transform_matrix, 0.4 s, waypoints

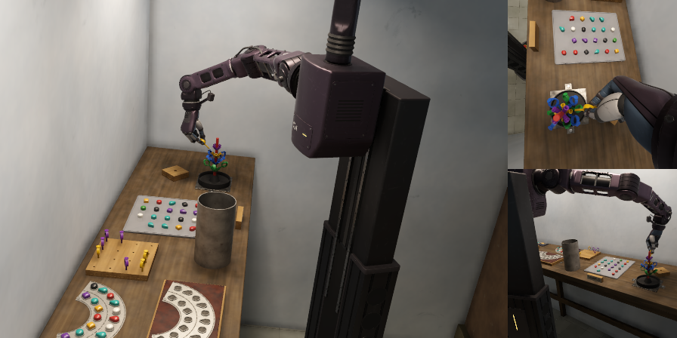R 215 -588 1009, -59 -9 -80, 69 47 -55, 0, tips 12 35 105, 14 44 106, 5 37 58, -8 35 51, -18 33 47. Base. Camera 683 1199 1740, -32 -86 -41, -95 31 10
matrix: -0.427 0.687 -0.587 0.215 0.878 0.471 -0.087 -0.588 0.217 -0.553 -0.805 1.009; gripper: 0.000; thumb: 0.012 0.035 0.105; index: 0.014 0.044 0.106; middle: 0.005 0.037 0.058; ring: -0.008 0.035 0.051; little: -0.018 0.033 0.047
base: 0.000 0.000 0.000

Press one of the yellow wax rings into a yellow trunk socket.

matrix: -0.432 0.743 -0.512 0.203 0.886 0.455 -0.088 -0.587 0.168 -0.491 -0.855 1.005; thumb: 0.013 0.042 0.103; index: 0.015 0.038 0.104
